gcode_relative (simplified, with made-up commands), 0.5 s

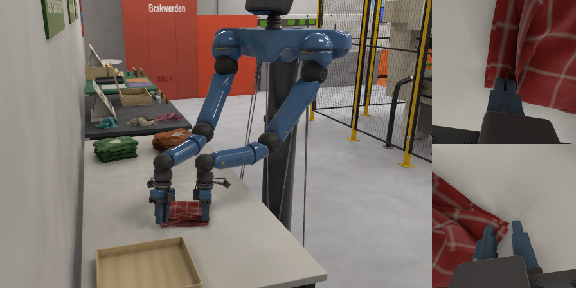R 696 -160 26, 25 10 -96, 96 -15 23, 23. L 590 -26 25, 6 4 -100, -83 -55 -7, 2. Base. Camera 1805 734 800, -82 -48 -31, -50 86 0

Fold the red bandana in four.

T1 G91 G1 X15.8 Y-3.8 Z14.0 A-0.5 B-1.8 C1.8 S22.9
T2 G91 G1 X0.0 Y0.0 Z0.0 A0.0 B0.0 C0.0 S1.1
